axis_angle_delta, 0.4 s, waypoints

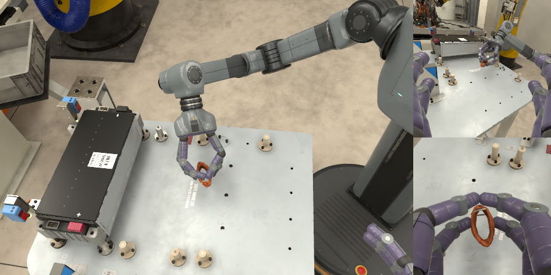R 635 -243 87, 33 66 -67, 90 -44 0, 0, tips 22 -11 171, 22 5 169, -22 24 175, -22 -25 175. L 595 162 249, 17 -98 -7, -98 -18 13, 151, tips 22 88 176, 22 -88 176, -22 -88 176, -22 88 176. Camera 845 179 897, -29 -52 -81, -81 58 -8

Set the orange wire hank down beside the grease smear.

right position: 0.0 0.0 0.0; rotation: 0.81 0.32 0.50 0.2; gripper: 2.0; thumb: 0.0 -0.8 0.3; index: 0.0 1.1 0.4; middle: 0.0 -0.5 -0.1; ring: 0.0 0.5 -0.1
left position: 0.0 0.0 0.0
